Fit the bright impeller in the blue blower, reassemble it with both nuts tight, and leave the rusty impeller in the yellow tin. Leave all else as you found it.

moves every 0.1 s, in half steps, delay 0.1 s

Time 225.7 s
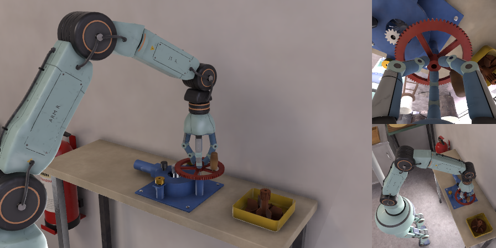C519 R515626524502600498582497443018t500483646i514509646m484509647e450530477

R498508499
R498506499
R500506500
R500508500
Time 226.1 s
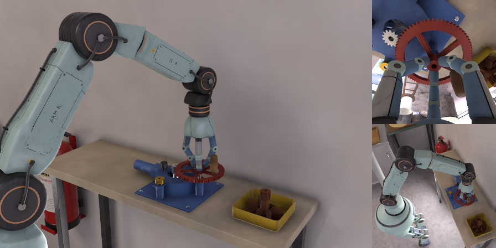C519 R515628524502600498582497443018t500483646i514509646m484509647e450530478

R498508499
R498508499
R500508500
R500508500
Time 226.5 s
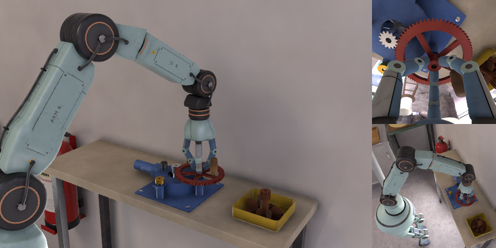C519 R515630524502600498582497443018t500483646i514509646m485509647e451531478

R498506499t499517491m524485484
R498506499
R500508500
R500506500
